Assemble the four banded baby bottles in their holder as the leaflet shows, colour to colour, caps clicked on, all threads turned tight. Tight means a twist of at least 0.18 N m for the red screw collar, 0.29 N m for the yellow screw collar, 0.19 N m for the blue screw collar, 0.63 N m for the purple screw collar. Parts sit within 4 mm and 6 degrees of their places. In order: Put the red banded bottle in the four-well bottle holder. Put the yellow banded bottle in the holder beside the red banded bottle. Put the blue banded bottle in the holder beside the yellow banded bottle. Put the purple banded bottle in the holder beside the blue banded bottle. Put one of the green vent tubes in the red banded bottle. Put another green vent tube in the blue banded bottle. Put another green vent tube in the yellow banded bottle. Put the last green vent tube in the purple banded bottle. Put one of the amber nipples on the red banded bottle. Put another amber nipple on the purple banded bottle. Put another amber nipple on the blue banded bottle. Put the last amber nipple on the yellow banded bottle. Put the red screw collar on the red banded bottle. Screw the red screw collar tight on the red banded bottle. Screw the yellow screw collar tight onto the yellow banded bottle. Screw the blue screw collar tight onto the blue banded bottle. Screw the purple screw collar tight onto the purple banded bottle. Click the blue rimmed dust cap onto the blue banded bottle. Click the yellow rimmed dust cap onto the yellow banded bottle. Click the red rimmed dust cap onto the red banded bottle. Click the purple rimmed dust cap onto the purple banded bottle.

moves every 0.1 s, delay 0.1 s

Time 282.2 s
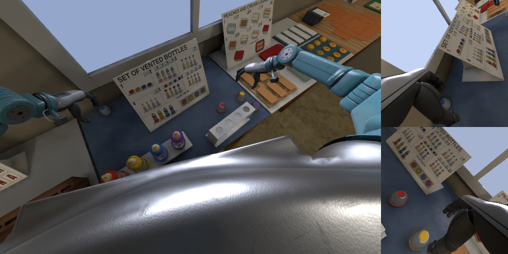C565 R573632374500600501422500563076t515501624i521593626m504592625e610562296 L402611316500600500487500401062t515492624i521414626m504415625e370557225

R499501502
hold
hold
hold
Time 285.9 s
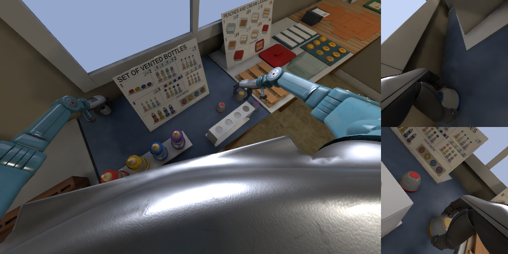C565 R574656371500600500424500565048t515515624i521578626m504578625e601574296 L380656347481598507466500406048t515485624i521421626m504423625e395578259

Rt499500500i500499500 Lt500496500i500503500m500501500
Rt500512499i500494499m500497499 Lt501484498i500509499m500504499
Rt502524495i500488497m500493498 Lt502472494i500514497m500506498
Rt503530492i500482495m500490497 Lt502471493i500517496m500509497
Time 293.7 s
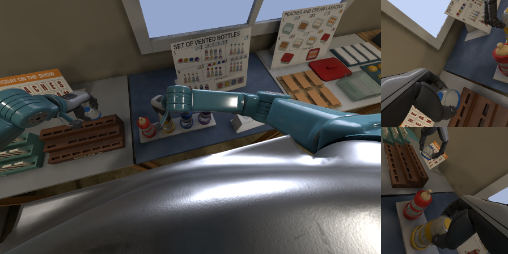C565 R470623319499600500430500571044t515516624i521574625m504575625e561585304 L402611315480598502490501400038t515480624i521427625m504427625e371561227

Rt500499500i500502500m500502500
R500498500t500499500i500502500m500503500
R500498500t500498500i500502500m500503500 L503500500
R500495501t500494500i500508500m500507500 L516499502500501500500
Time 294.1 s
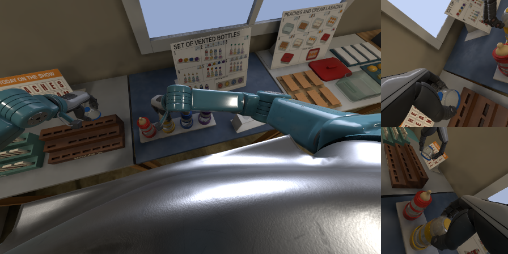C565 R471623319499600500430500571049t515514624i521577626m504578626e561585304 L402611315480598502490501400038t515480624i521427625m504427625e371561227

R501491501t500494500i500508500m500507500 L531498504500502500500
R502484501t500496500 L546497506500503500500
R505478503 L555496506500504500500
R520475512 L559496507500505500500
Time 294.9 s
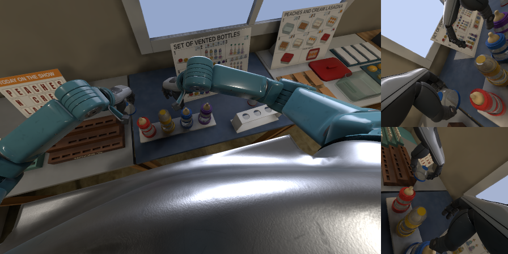C565 R487608329499600500430499571062t515508624i522585626m504585626e573578308 L442608320481598505480501402038t515480624i521427625m504427625e387576249

R554489532e550476494 L559496507500505500500
R554489532e547474491 L559496506500505500500
R554489532 L559496507500505500500
R554491531 L559497506500505500500
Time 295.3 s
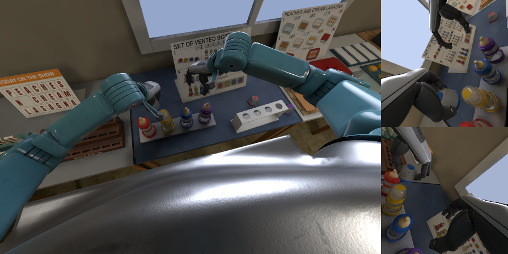C565 R510603343499600500430499571062t515508624i522585626m504585626e594568306 L467606323481598506473500404038t515480624i521427625m504427625e404581264

R555494530 L556499506500505500500
R557500527 L550504506500504500500
R558508523 L541509505501503500500
R557517518 L528513503501502499500e520501505
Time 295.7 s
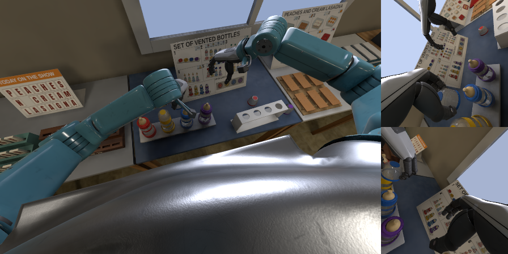C565 R533602355499600500430500571062t515508624i522585626m504585626e609559298 L489607326480598507467500406038t515480624i521427625m504427625e423582274

R555526513500500499500 L516516501500502499500
R553532508 L506511501
R553536505 L502505500
R552537504
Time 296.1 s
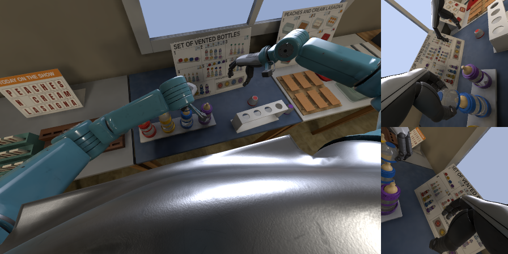C565 R557613360499600500430500571062t515508624i522585626m504585626e618555289 L495612326481598507465500406038t515480624i521427625m504427625e429582275

R552537504 L500500500
R551538504
R549538504
R542536504
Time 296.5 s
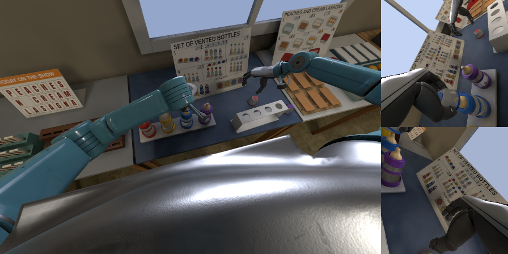C565 R579629362499600500430500571062t515508624i522585626m504585626e622555284 L496612326481598507465500406038t515480624i521427625m504427625e429583275

R533534503
R521530502
R511525500
R504515500
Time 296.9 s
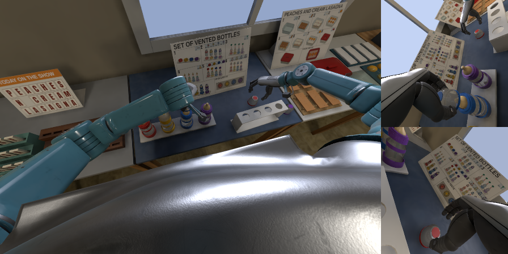C565 R591642363499600500430500571062t515508624i522585626m504585626e619562284 L495612326481598507465500406038t515480624i521427625m504427625e429583275

hold
hold
hold
Lt501473493i500519495
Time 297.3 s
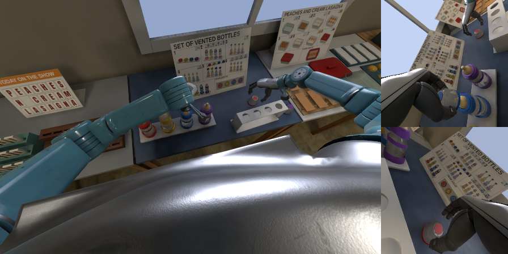C565 R591645363500600500430500571062t515508624i522585626m504585626e617565285 L495612326481598507465500406038t515480624i521427625m504427625e429583275

R500502500 L500502500
R501512500 L501509500
R501523501e489512505 L501516500
R500525501 L500520500
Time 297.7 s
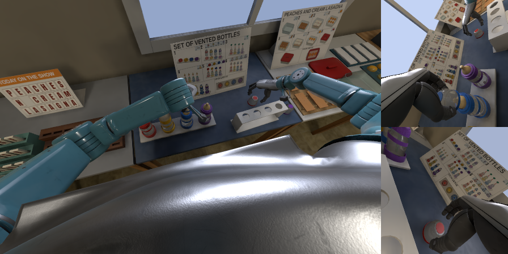C565 R592648363500600500430500571062t515508624i522585626m504585626e616566285 L496615326481598507465500406038t514480624i521427625m504427625e429583275

R499520500 L499519500
R500512499 L500516500
L500512500
L500510500
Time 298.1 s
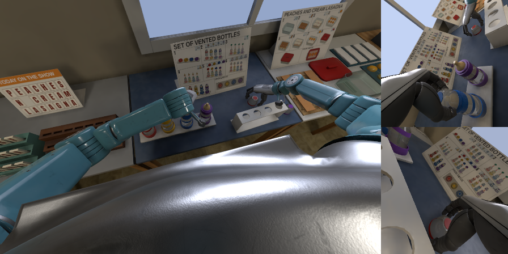C565 R592655363500600500430500571062t515508624i522585626m504585626e612571287 L496622326481598507465500406040t514482624i521427625m504427625e429586272

R500500500 L500510500t504470492i499518495
L500510500
L499512499
L499513499
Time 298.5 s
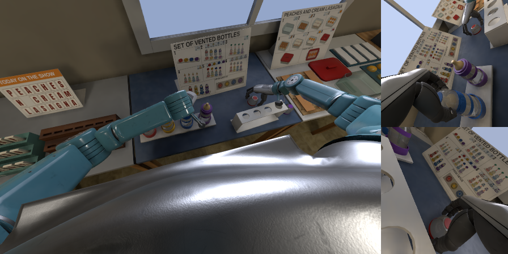C565 R592655363500600500430500571062t515508624i522585626m504585626e612571287 L496624327482598508465501406042t513484624i521426625m504427625e429587272

hold
L498507499
L498502499
L499500499
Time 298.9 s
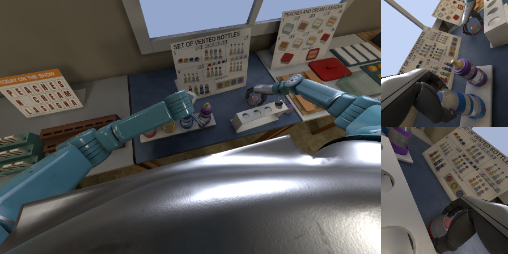C565 R592656363500600500430500571062t515508624i522585626m504585626e612571287 L496624327481598508465501406043t513485624i521426625m504427625e429587271

L499499499
hold
L500499500
Lt502468492
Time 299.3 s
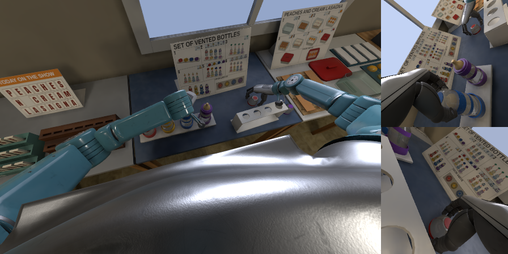C565 R592655363500600500430500571062t515508624i522585626m504585626e612571287 L496623326481598508465501406043t514484624i521426625m504427625e429587271

hold
Rt500504500i500497500m501497500 Lt501476495i499514497m500508498
Rt500506500i500495500m501495500 Lt501492499i500505499m500503499
Rt500506500m500495500 Lt501501500i500499500m500499500
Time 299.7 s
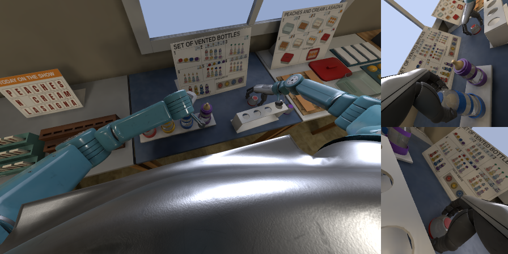C565 R592655363500600500430500571059t515510624i521583626m504584626e612571287 L496623326481598508465500406044t513485624i521426625m504427625e429587271

Rt500505500i500495500m500495500 Lt501501500i500499500
Rt500504500i500495500m500495500 Lt500501500i500498500m500498500
Rt500504500i500495500m500495500 Lt500502500i500498500m500498500
Rt500504500i500495500m500494500 Lt500505500i500495500m500494500
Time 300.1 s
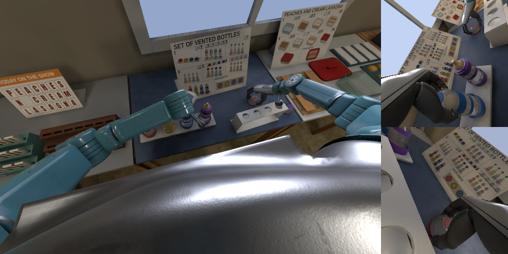C565 R592655363500600500430500571047t515515624i521577626m504578626e612571287 L496623326481598507465500406048t514487624i522423625m504424625e429587271

Ri500497499m500498499 Li500493500m500493500
Rt501515497i499491498m500496498 Lt501502500i500495500
Rt502527494i499485497m500493498
R499498500t502529493i499483497m500491498 L499498500t501499500
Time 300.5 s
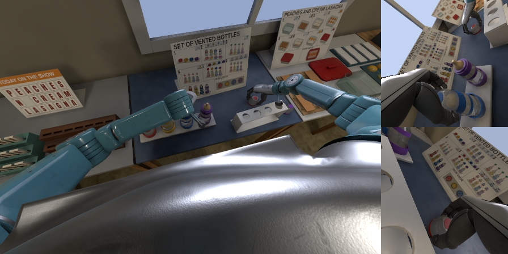C565 R592655363500600500430500571043t515517624i521574625m504576625e612571287 L496623326481598507465500406059t515491624i522417625m504418625e429587271

R496484498t502529493i499481496m500489498 L499485500
R491469495i499480495m500488497 L497470500t500499500
R480461489 L488462498500498499500e489487509
R469460483t502527492 L474464497499497498500
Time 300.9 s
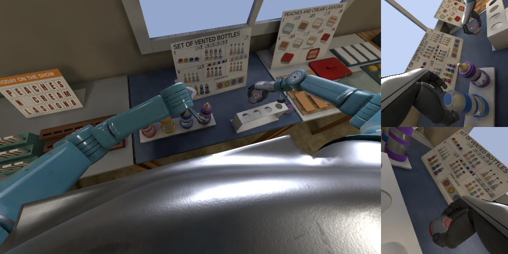C565 R589647361500600500430500571038t515520624i521572625m504574625e616566285 L495615326482598508465501406058t515490624i522417625m504417625e429585273

R463461480 L458475496499496497500
R462463479 L447488494499496497500
R460463478 L442497493499496497500
R459462477 L441502493499495497500
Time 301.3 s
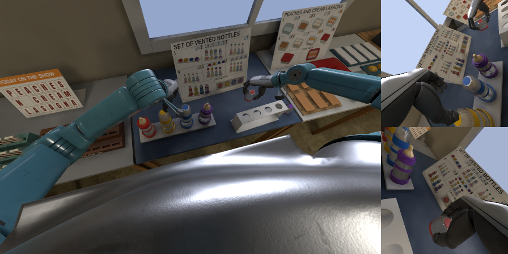C565 R574631353500600500430500571037t515520624i521572625m504573625e624553281 L476606324486599506470501404058t515490624i522417625m504417625e416582271

R458461477 L441504493499495497500
R458461476 L441504493499495497500e454490464
R457461476 L442504493499495496500e456486463
R457461477 L442504493499495496500
